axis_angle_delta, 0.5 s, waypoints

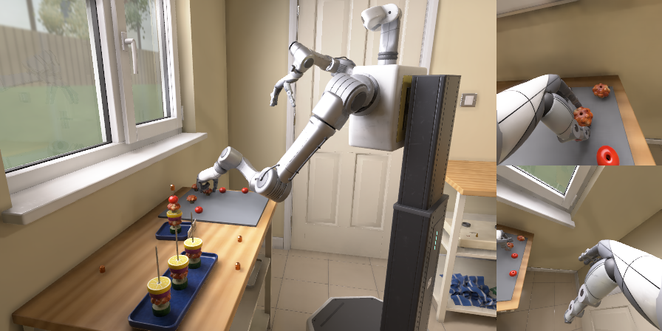R 559 -59 429, 0 0 -100, 100 0 0, 104, tips 9 -10 133, 25 112 135, 7 113 135, -11 113 131. L 739 285 38, 34 -26 -91, -60 -80 0, 28, tips 13 -17 134, 16 -75 136, 7 -47 80, -11 -44 71. Base. Camera -397 1192 536, 67 -70 -26, -73 -69 -1

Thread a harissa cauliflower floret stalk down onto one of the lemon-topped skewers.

right position: 0.0 0.0 0.0
left position: -0.5 0.6 2.9; rotation: -0.05 0.14 0.99 0.6; gripper: 1.1; thumb: 0.0 -1.2 -0.1; index: 0.2 1.2 -0.3; middle: 0.0 0.0 -0.4; ring: 0.0 0.0 -0.4
base: 0.0 0.0 0.0
